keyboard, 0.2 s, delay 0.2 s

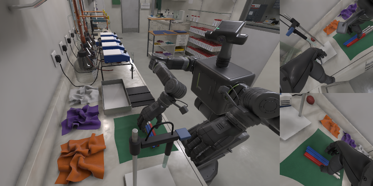R 62 498 422, 0 100 1, -95 0 -31, 50, tips 15 16 124, 21 80 125, 4 80 125, -12 81 122, -27 84 109. L 218 407 264, 0 100 1, 97 -1 23, 82, tips 15 1 124, 21 -96 125, 4 -97 125, -12 -96 122, -28 -97 106. Base. Camera 547, 1 57 82, 100 -2 0

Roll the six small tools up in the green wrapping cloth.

R> d7 r1 w27 q1 x16 thumb -1 -3 1 index 0 -1 1 middle 0 -1 0 ring 0 -1 0 little 0 -3 0 L> a7 f9 w9 e1 x21 thumb 0 0 -1 index 0 4 0 middle 0 5 0 ring 0 1 0 little 0 4 1
